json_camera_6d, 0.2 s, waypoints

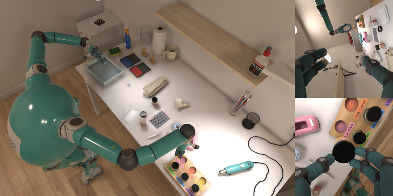R 181 290 1176, -3 57 82, -36 77 -54, 29, tips 0 -24 144, 12 27 147, -12 17 145. L -306 -254 1436, 63 65 -42, 24 36 90, 60, tips 0 39 145, 12 -38 146, -12 -38 147. Base. Camera 1305, 3 -57 -82
{"right": {"position": [0.181, 0.290, 1.176], "rotation": [0.934, 0.307, -0.182, -0.356, 0.765, -0.536], "gripper": 0.029, "thumb": [0.000, -0.024, 0.144], "index": [0.012, 0.027, 0.147], "middle": [-0.012, 0.017, 0.145]}, "left": {"position": [-0.306, -0.254, 1.436], "rotation": [-0.738, 0.671, -0.071, 0.237, 0.357, 0.904], "gripper": 0.060, "thumb": [0.000, 0.039, 0.145], "index": [0.012, -0.038, 0.146], "middle": [-0.012, -0.038, 0.147]}, "base": [0.000, 0.000, 0.000]}

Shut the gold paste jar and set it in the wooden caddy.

{"right": {"position": [0.181, 0.290, 1.176], "rotation": [0.934, 0.307, -0.182, -0.356, 0.766, -0.536], "gripper": 0.014, "thumb": [0.000, 0.006, 0.130], "index": [0.012, -0.002, 0.136], "middle": [-0.012, 0.001, 0.138]}, "left": {"position": [-0.306, -0.254, 1.435], "rotation": [-0.738, 0.671, -0.071, 0.237, 0.356, 0.904], "gripper": 0.060, "thumb": [0.000, 0.039, 0.145], "index": [0.012, -0.038, 0.146], "middle": [-0.012, -0.039, 0.146]}, "base": [0.002, -0.015, 0.000]}
